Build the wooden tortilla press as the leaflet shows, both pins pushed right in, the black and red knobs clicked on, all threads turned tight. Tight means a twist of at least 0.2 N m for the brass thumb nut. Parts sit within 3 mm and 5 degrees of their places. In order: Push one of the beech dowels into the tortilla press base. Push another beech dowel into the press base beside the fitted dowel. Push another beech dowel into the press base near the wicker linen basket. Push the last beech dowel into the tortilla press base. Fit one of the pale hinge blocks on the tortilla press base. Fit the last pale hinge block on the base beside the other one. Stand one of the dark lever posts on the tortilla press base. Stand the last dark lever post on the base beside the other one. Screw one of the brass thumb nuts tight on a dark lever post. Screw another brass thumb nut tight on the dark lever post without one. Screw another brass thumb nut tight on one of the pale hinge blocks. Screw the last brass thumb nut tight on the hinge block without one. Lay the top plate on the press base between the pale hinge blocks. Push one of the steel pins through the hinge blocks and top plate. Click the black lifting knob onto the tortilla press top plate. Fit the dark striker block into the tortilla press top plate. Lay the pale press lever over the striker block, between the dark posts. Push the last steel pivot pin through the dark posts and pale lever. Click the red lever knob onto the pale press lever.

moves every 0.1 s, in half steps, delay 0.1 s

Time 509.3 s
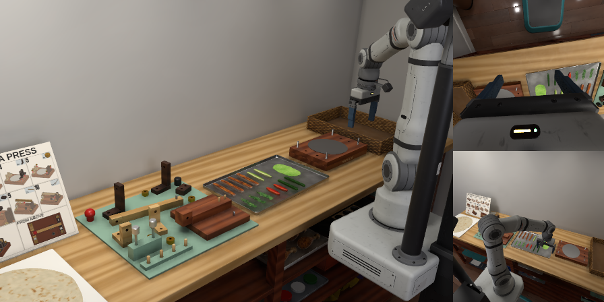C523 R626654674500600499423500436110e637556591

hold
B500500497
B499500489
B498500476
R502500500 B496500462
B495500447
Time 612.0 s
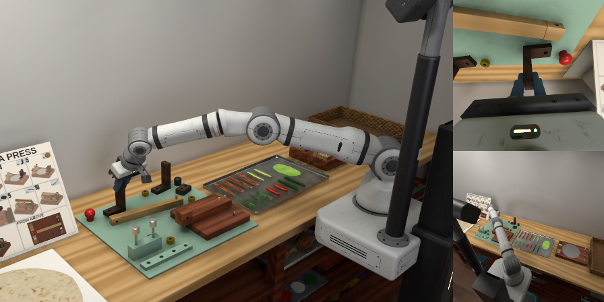C523 R420700623463587532434500425018e533632605

R566436567489508487500
R574442580489510487500
R579452588489512487500
R579456590489514489500
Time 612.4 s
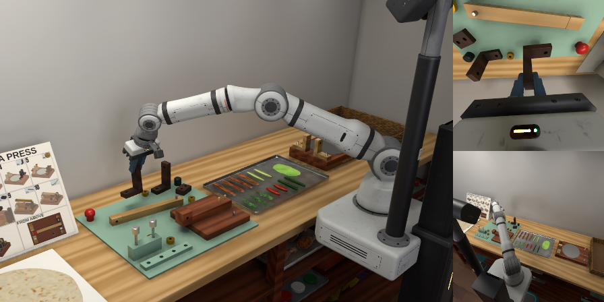C523 R433688637473592528430501429018e539615613

R583462590489514489500
R585466588491514488500
R589472585491516490500
R591476585492516492500
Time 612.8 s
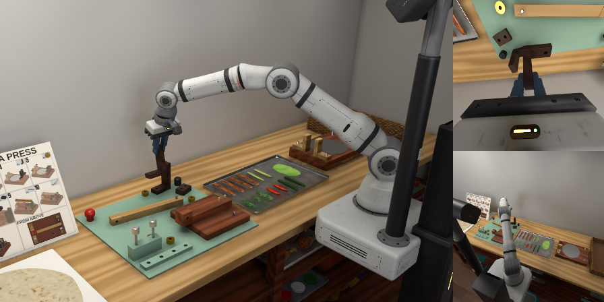C523 R451679656484596523423502436018e549601624

R594478583490516493500
R598482579490518493500
R602486573490518493500
R604488569490518495500
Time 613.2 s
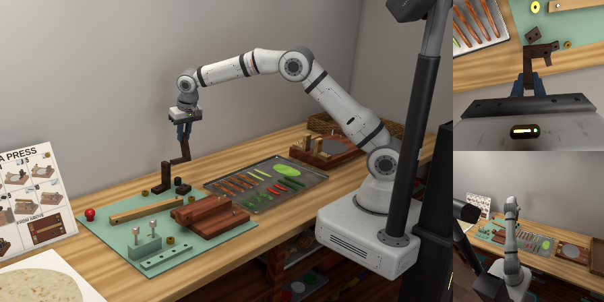C523 R471675674491598517416502446018e560590633

R608490566490518495500
R609492562490518495500
R613496556490520497500
R615498552490520497500
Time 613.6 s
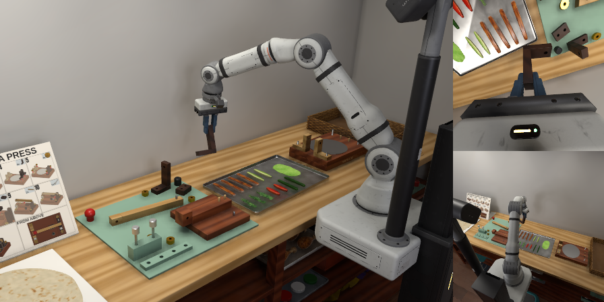C523 R494673689497599510409501458018e572582640

R619498546490520497500
R616502542490520497500
R602510541492520496500
R585518546496520498500
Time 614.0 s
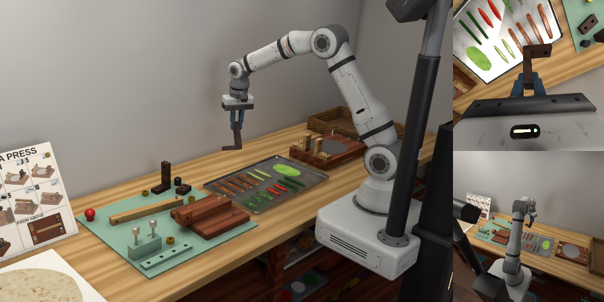C523 R519673699499600502404500472018e585575644

R569522564504520498500
R564518583510522495500
R565512599514526495500
R572506604514528495500
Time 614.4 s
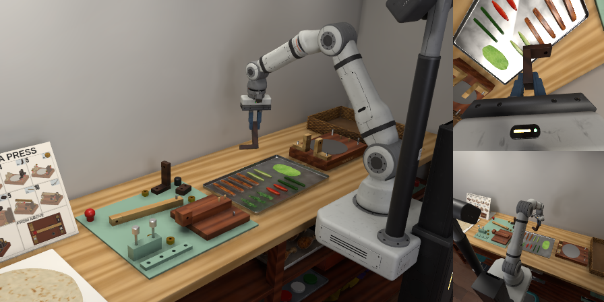C523 R536677713502600504401502488018e591575650

R578504604514528495500
R581502602516528495500
R587502598516528495500
R591502591514528497500
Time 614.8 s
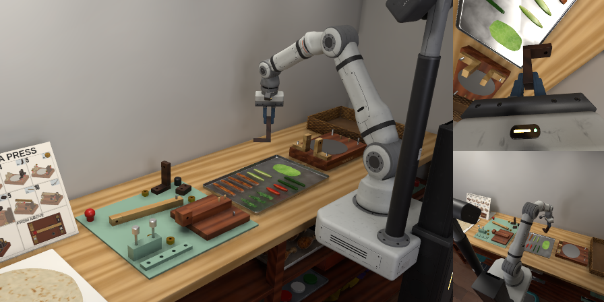C523 R552678736507599513401505509018e595579659

R595502587514526497500
R599502585516526495500
R602500581516526495500
R606500575514526495500
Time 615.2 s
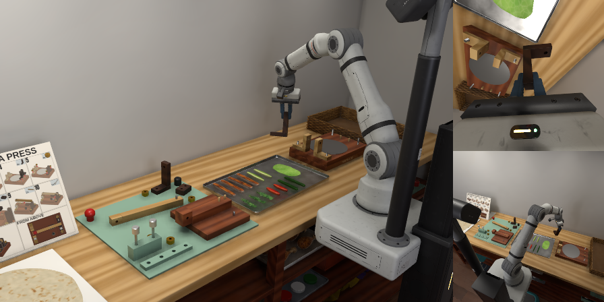C523 R573679755513597521405506530018e602582667

R608498570514526495500
R612498566514526493500
R613500560514526493500
R617498556514524495500
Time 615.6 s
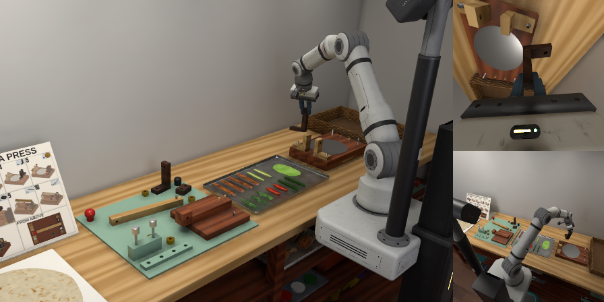C523 R596679771521594527413505549018e609585674

R619498550514524495500
R621498546514524495500
R614498540512522493500
R604500533510520495500
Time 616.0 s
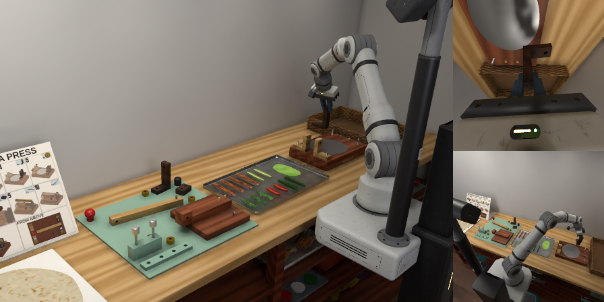C523 R622679782529590532423502564018e619589679

R573504520508514496500
R543508512506508498500
R516510503
R504508500
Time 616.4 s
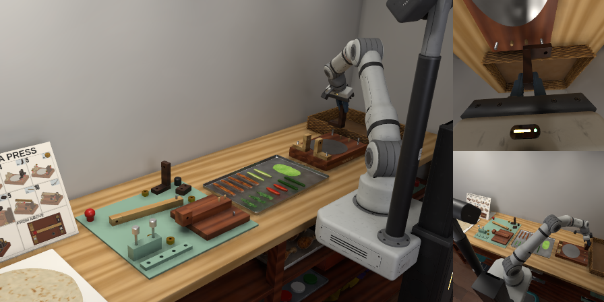C523 R639680787535588533431500572018e625592683

hold
R498500500
hold
hold
R500506500500502500500
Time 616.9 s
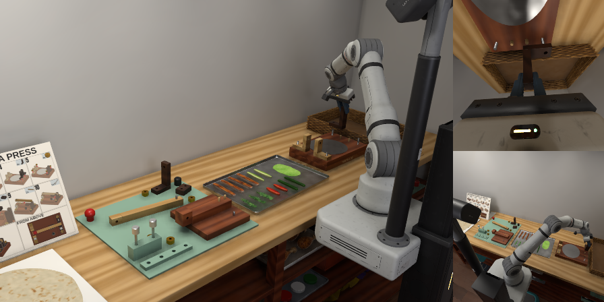C523 R639682787535587533431500573018e625592683

R500516498
R500522498
R500524500
R500520500
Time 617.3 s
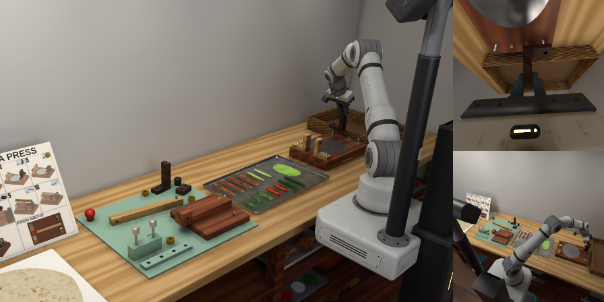C523 R639685787536587533432500573018e625593684

R500516500
hold
hold
hold
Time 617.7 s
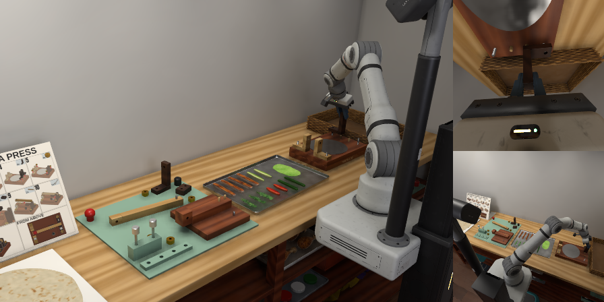C523 R639688787536587533432501573018e625595685

hold
R500512500
R500524500
R500528500
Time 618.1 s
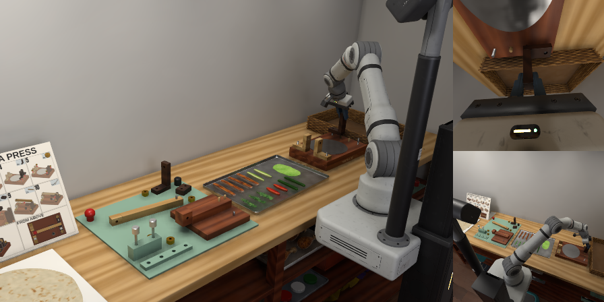C523 R639690787536587533432500573018e625595685

R500524498
R500514498
hold
hold
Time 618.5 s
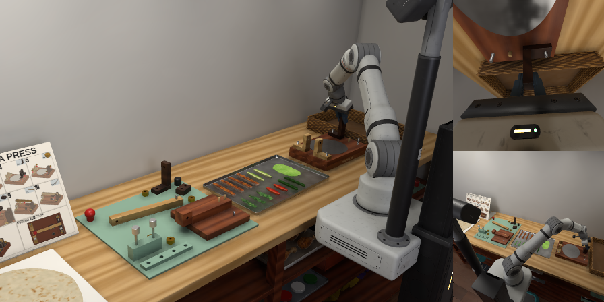C523 R639694787536587533432500573018e625597687

R498500500500500500511
hold
hold
hold
hold
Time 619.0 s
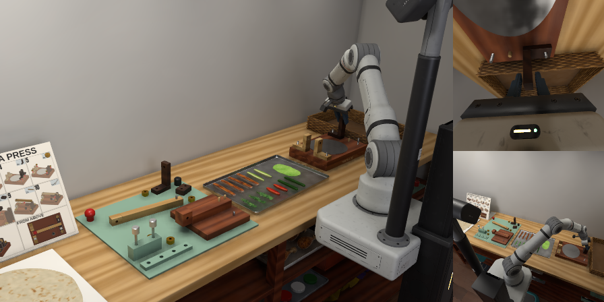C523 R639694788536587533432500573029e624597687

R502500498
hold
hold
hold
R500476500
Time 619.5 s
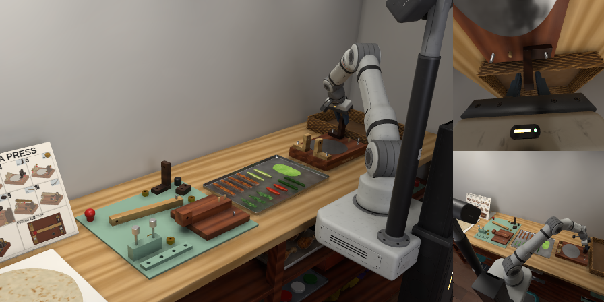C523 R639694787536587533432500573029e624597687

R500450500
R498420498
R490404497498498500509
R463418490494492502500
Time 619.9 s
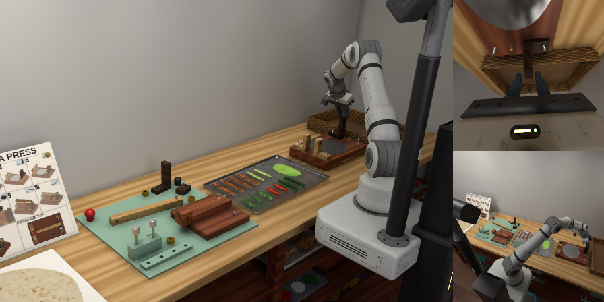C523 R639684787536587533432500573029e625593684

R433448479490486503500
R404482469486480505500
R386504460484476507500
R379512452484472507500
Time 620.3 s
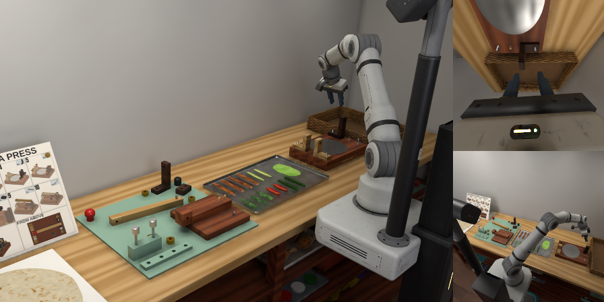C523 R626672783531590531425503566038e620587678

R379512446482472507500
R383510442482472507500
R387508440484472507500
R388508434482470507500
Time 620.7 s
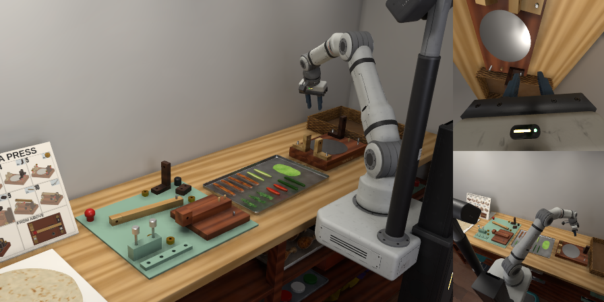C523 R600674772521595525413506548038e611585674

R390508428482470507500
R394506425482470507500
R398504421482470507500
R399504415482470507500
